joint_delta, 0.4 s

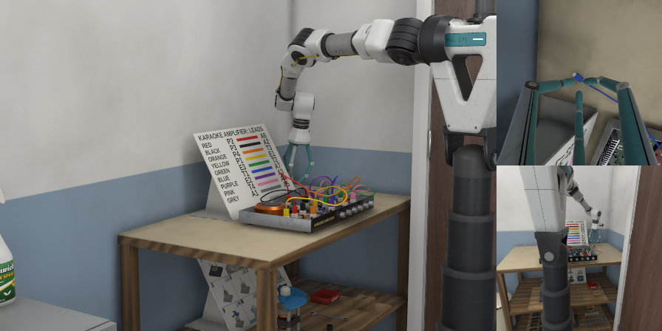R joints 119 85 110 52 -120 -49 142, -172 -863 891, 1 -15 -99, 3 99 -15, 24, tips 0 -19 199, 15 9 200, -16 9 199. Torso joints 496. Base. Camera 1673 1066 1345, -64 -76 -15, -76 64 0

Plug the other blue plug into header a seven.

R509515537478430534616500t500500500i500500500m500500501 B500500500
